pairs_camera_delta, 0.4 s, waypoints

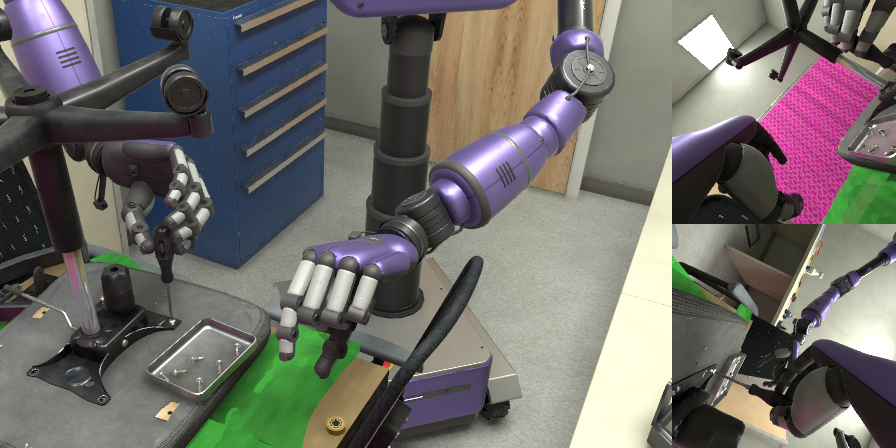R -298 29 1282, 15 68 -72, 99 -12 10, 26, tips 25 55 218, 37 106 219, 7 108 219, -21 102 213, -48 106 191. L -43 200 1134, -34 91 -24, 51 40 76, 45, tips 27 -33 218, 27 -132 220, 11 -76 130, -17 -70 116, -37 -68 104. Camera 1605, 2 -86 -52

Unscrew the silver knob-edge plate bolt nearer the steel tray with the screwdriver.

R: position x=-5 y=+4 z=-3 rotation rx=+0.7 ry=-15.5 rz=-8.6 grip=-15 thumb thumb_x=+4 thumb_y=+27 thumb_z=-9 index index_x=-2 index_y=-17 index_z=-6 middle middle_x=+1 middle_y=-9 middle_z=-3 little little_x=-1 little_y=+0 little_z=+0 | L: position x=+0 y=+1 z=+0 rotation rx=+0.5 ry=-0.6 rz=-0.1 thumb thumb_x=+0 thumb_y=+0 thumb_z=+0 index index_x=+0 index_y=+0 index_z=+0 middle middle_x=+0 middle_y=+0 middle_z=+0 ring ring_x=+0 ring_y=-1 ring_z=+0 little little_x=+0 little_y=-1 little_z=+0
